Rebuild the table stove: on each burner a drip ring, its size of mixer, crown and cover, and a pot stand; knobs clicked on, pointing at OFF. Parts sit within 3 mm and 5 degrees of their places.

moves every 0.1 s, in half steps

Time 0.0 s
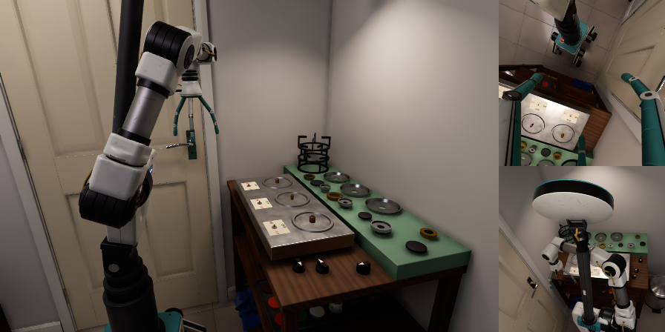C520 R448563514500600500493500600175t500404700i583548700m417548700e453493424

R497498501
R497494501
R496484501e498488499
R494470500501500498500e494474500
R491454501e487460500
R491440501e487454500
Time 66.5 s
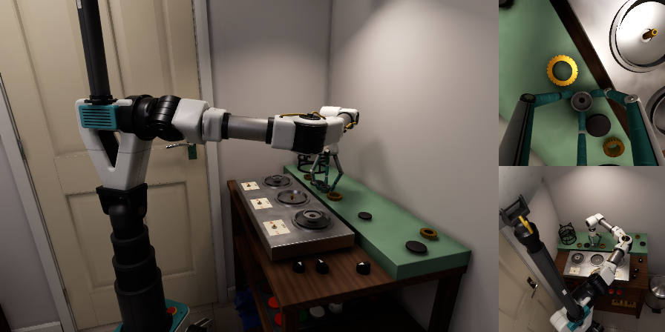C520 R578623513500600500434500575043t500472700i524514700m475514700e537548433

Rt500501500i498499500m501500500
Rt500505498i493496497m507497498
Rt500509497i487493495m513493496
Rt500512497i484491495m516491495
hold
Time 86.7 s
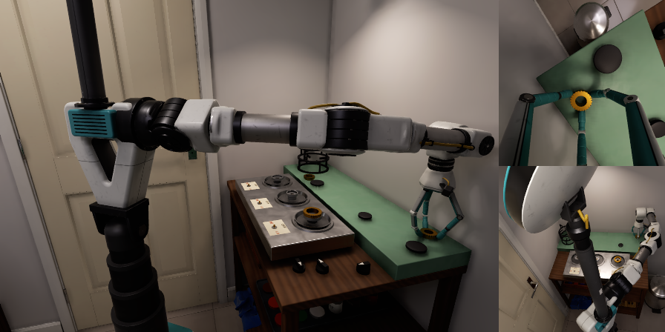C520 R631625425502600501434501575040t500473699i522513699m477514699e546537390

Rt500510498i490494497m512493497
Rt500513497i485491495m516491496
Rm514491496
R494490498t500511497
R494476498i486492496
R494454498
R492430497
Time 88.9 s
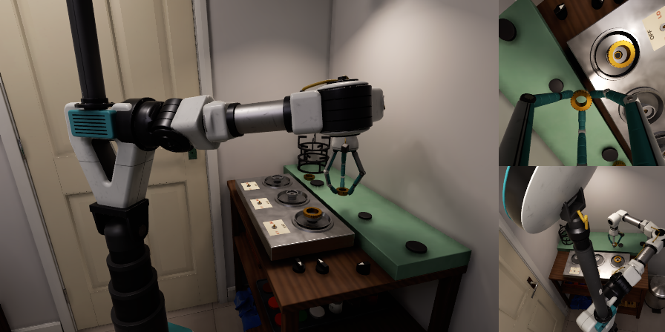C520 R576605466503600501434501575038t500474699i521512699m477514699e542524381

R391496579
R391496579
R389496578
R389496578
R388498580i486493496m514490496
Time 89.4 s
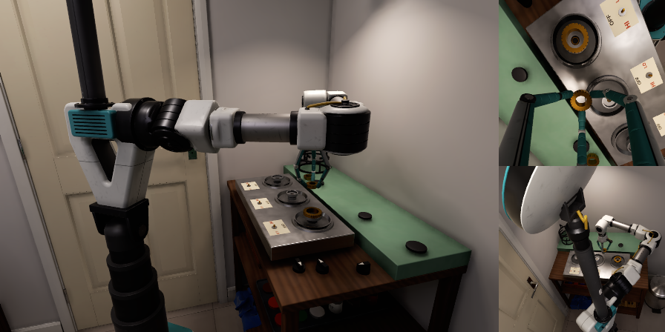C520 R554605482503600501434501575038t500474699i521512699m477514699e547536391

R399508573e515564573
R416522560e510552565
R441532541
R463536523i488491496m515491495
R482528511
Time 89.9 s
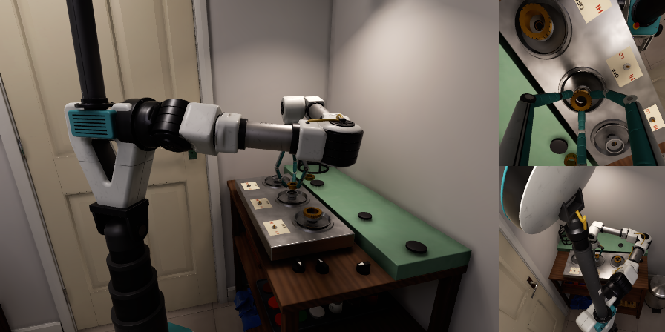C520 R540610492502600501434501575038t500474699i520513699m476513699e549547404

R493516502
hold
hold
hold
R496496499
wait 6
R500498500
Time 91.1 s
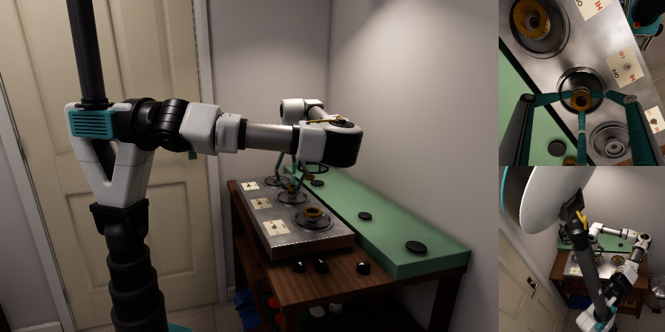C520 R540613493502600501434501575038t500474699i520512699m477513699e549548404

hold
hold
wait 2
R496498499
R497502497
R497510497
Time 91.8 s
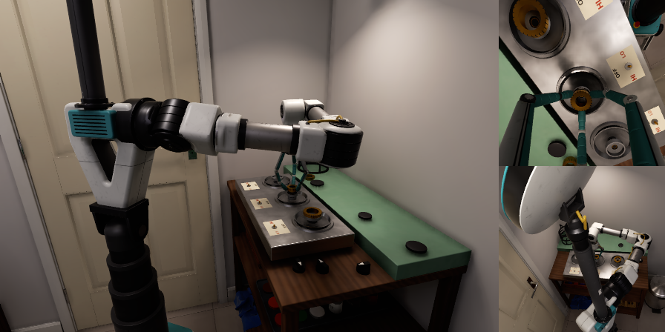C520 R540613493502600501434501575038t500474699i520512699m477513699e549548404

R497514497
R497516497
R496512499
R498506499t500510498i487493496m515490495
hold
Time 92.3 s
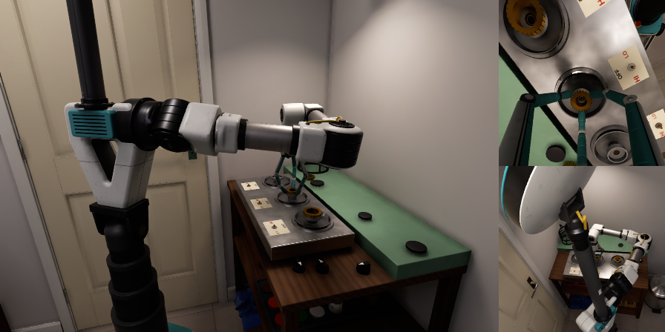C520 R540616493502600501434501575038t500474699i520512699m477513699e549548404

R498498499
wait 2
Rt500505499i494496498m508495498
R496494499t500501500i500500501m500500501
Rt500499500i501501500m499500500
R498488499t500498500i501501500m499501500
R499478502t500498500i501501499m499501499
R502464507t500497500i502501500m498501500
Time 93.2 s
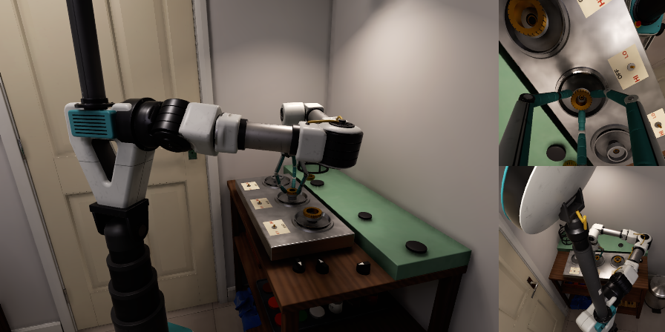C520 R540615493502600501434501575043t500471699i523514699m475515700e549548404

R509454524500494500500t500492500i509504500m493504500
R519448544500486500500t500487500i513507500m489506500
R533460570500480500500t500488500i513507500m489506500
R545474591500476500500
R551488604497476501500
